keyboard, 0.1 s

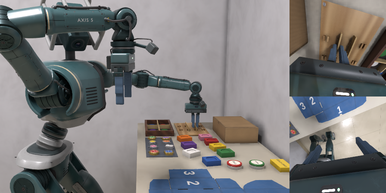R -58 133 823, 0 100 0, -12 0 -99, 110. L 273 415 1570, 0 100 0, -100 0 -1, 10. Base. Camera 1246, 0 16 99, 100 1 0

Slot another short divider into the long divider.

L> x10
